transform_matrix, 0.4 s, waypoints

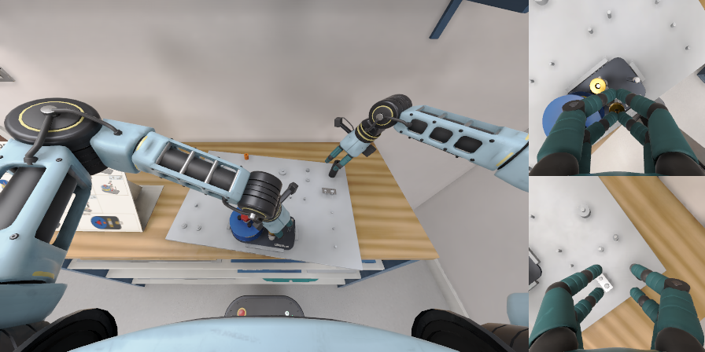R 551 -250 143, 20 21 -96, 70 -71 0, 37, tips 19 -27 131, 19 27 131, -19 27 131, -19 -27 131. L 338 -35 105, 18 -19 -96, -73 -69 0, 0, tips 19 6 130, 19 -7 130, -19 -6 130, -19 8 130. Base. Head 0 52. Camera 130 -1 586, 62 0 -78, 0 -100 0
right matrix: 0.679 0.705 0.203 0.551 0.673 -0.709 0.209 -0.250 0.292 -0.005 -0.957 0.143; gripper: 0.037; thumb: 0.019 -0.027 0.131; index: 0.019 0.027 0.131; middle: -0.019 0.027 0.131; ring: -0.019 -0.027 0.131
left matrix: 0.662 -0.727 0.183 0.338 -0.701 -0.687 -0.190 -0.035 0.263 -0.003 -0.965 0.105; gripper: 0.000; thumb: 0.019 0.006 0.130; index: 0.019 -0.007 0.130; middle: -0.019 -0.006 0.130; ring: -0.019 0.008 0.130
base: 0.000 0.000 0.000
head: 0.001 0.899

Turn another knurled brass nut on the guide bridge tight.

right matrix: 0.679 0.705 0.204 0.551 0.673 -0.709 0.208 -0.250 0.291 -0.004 -0.957 0.143; middle: -0.019 0.028 0.132
left matrix: 0.938 0.229 0.260 0.342 0.220 -0.973 0.064 -0.022 0.267 -0.002 -0.964 0.105; thumb: 0.019 0.005 0.129; index: 0.019 -0.004 0.129; middle: -0.019 -0.003 0.129; ring: -0.019 0.005 0.129
